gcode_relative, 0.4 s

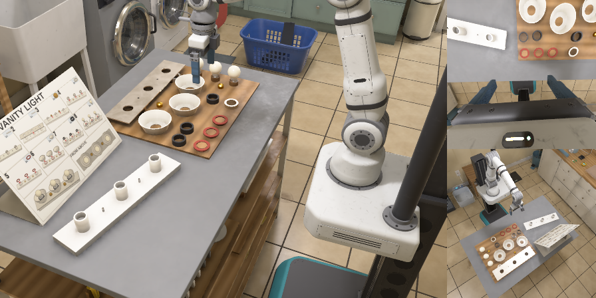R 546 -32 331, -1 0 -100, -1 -100 0, 110. Base. Camera 131 1069 1015, 23 -73 -64, -95 -32 2

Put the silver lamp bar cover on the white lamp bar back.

G91 G1 X-0.4 Y1.2 Z-0.5 A0.0 B0.0 C0.5 S110.0
M100 (base) 2.1 1.5 -3.8
